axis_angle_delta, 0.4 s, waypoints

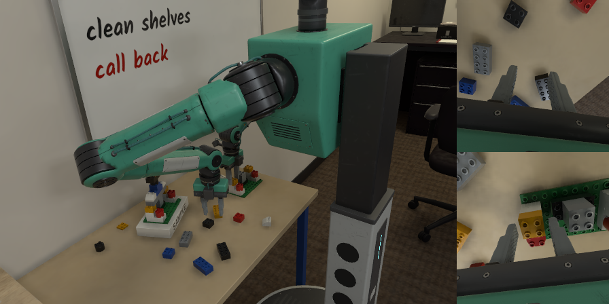R 449 -118 68, -1 1 -100, 7 -100 -1, 44. L 324 153 112, 1 0 -100, -88 -47 0, 44. Base. Camera -375 888 817, 58 -69 -43, -79 -62 -6

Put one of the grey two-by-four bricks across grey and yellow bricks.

right position: 1.0 1.3 3.9; rotation: 0.00 0.00 -1.00 14.0
left position: 0.0 0.0 0.0
base: 0.0 0.0 0.0
